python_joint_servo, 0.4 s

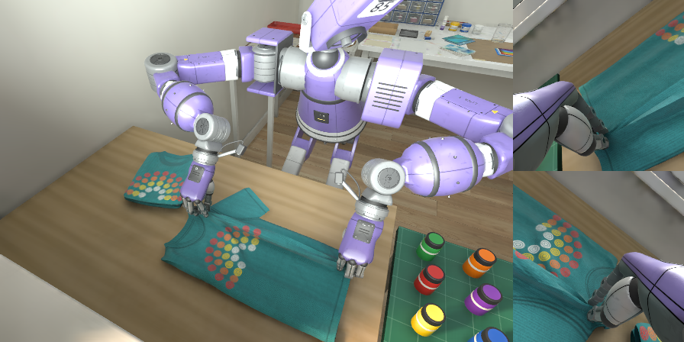R joints 128 56 -100 123 -130 70 -104, 530 -168 809, 0 0 -100, 100 0 0, 1, tips 15 35 125, 22 51 126, 1 50 126, -12 47 122. L joints -47 118 73 124 51 -65 73, 528 204 810, 0 0 -100, -100 0 0, 0, tips 15 -37 125, 21 -51 126, 3 -51 125, -13 -47 122. Torso joints 277. Base. Camera 912 176 1404, -66 -33 -67, -44 90 -1
right.servo_j([2.226, 0.976, -1.749, 2.148, -2.265, 1.226, -1.815])
right.gripper.move(0.001)
right.move_thumb(0.015, 0.035, 0.125)
right.move_index(0.022, 0.051, 0.126)
right.move_middle(0.001, 0.050, 0.126)
right.move_ring(-0.012, 0.047, 0.122)
left.servo_j([-0.820, 2.065, 1.279, 2.157, 0.897, -1.132, 1.279])
left.gripper.move(0.000)
left.move_thumb(0.015, -0.037, 0.125)
left.move_index(0.021, -0.051, 0.126)
left.move_middle(0.003, -0.051, 0.125)
left.move_ring(-0.013, -0.047, 0.122)
torso.move(0.277)
base.move(0.000, 0.000, 0.000)

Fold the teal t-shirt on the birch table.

right.servo_j([2.259, 0.960, -1.722, 2.100, -2.201, 1.231, -1.868])
right.gripper.move(0.000)
right.move_thumb(0.019, 0.073, 0.107)
right.move_index(0.019, 0.030, 0.116)
right.move_middle(0.005, 0.040, 0.120)
right.move_ring(-0.012, 0.048, 0.122)
left.servo_j([-0.777, 2.086, 1.292, 2.109, 0.966, -1.136, 1.230])
left.move_thumb(0.019, -0.073, 0.107)
left.move_index(0.019, -0.029, 0.115)
left.move_middle(0.005, -0.041, 0.120)
left.move_ring(-0.013, -0.048, 0.122)
